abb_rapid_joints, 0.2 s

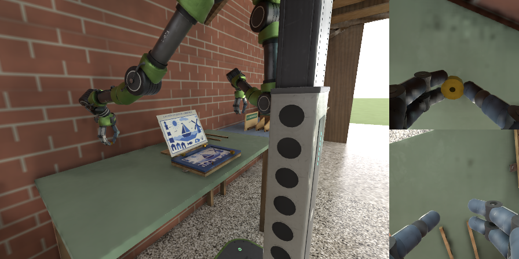R joints 27 -13 136 -40 -105 -124, 301 -409 227, -1 0 -100, 17 99 0, 33, tips 0 -26 145, 12 25 146, -12 24 147. L joints 13 39 47 40 -86 89, 691 289 122, 0 0 -100, 27 -96 0, 17, tips 0 18 144, 12 -16 146, -12 -16 146. Torso joints 730. Base. Camera -235 656 358, 65 -73 -21, -75 -66 -3
T_ROB_R: MoveAbsJ [26.9,-13.2,135.7,-39.7,-104.6,-123.9], vmax, fine, tool0;
T_ROB_R: g_MoveTo 32.8;
T_ROB_R: Set_thumb [0.0,-25.5,145.5];
T_ROB_R: Set_index [11.5,24.7,146.5];
T_ROB_R: Set_middle [-11.5,24.1,146.6];
T_ROB_L: MoveAbsJ [13.1,39.1,47.3,40.2,-85.6,89.4], vmax, fine, tool0;
T_ROB_L: g_MoveTo 16.9;
T_ROB_L: Set_thumb [0.0,17.8,144.2];
T_ROB_L: Set_index [11.5,-16.0,146.3];
T_ROB_L: Set_middle [-11.5,-16.4,146.1];
Set_torso [730.4];
Set_base [0.0,0.0,0.0];

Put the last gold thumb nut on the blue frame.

T_ROB_R: MoveAbsJ [26.9,-13.4,135.6,-39.6,-104.4,-123.8], vmax, fine, tool0;
T_ROB_R: Set_thumb [0.0,-25.9,145.5];
T_ROB_R: Set_index [11.5,24.4,146.4];
T_ROB_R: Set_middle [-11.5,23.9,146.9];
T_ROB_L: MoveAbsJ [13.0,39.1,47.1,40.2,-85.5,89.2], vmax, fine, tool0;
T_ROB_L: g_MoveTo 1.8;
T_ROB_L: Set_thumb [0.0,9.9,141.4];
T_ROB_L: Set_index [11.5,-8.7,143.9];
T_ROB_L: Set_middle [-11.5,-8.3,143.0];
Set_torso [755.5];
Set_base [0.1,-0.1,0.0];
